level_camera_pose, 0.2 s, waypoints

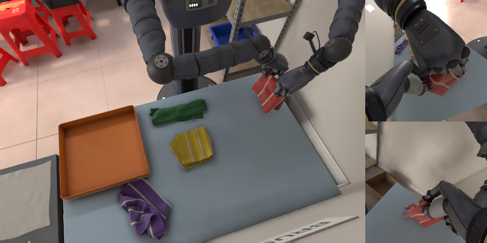R 327 687 559, 4 100 1, 96 -5 29, 1, tips 14 34 124, 24 51 126, 6 50 126, -10 43 56, -22 42 51. L 355 686 468, 4 100 1, 96 -5 29, 1, tips 15 -35 126, 25 -51 126, 7 -51 126, -10 -43 56, -22 -42 51. Base. Camera 847, -3 89 45, 100 3 0
R582672390504600501596495529001t500500500i500500500m500500500r500500500l500500500 L589672367504600501596495529001t500500500i500500500m500500500r500500500l500500500 B500500500

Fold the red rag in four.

R584672396505600502596494529000t502517494i498493497m499491495l501499500 L591672373506600502596494528000t502481494i497510496m499508496r499500500l501501500
